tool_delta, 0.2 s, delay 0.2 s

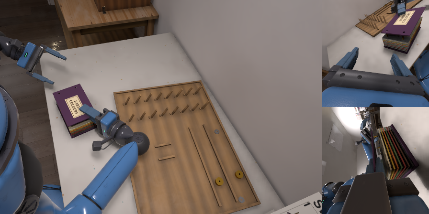R -185 676 448, -84 3 54, 2 100 -3, 8. L -324 676 625, 91 37 -19, -36 49 -79, 94. Base. Camera 758, 9 81 58, 99 -11 0

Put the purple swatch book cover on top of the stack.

R502506505500500500492 L500500500 B500500500
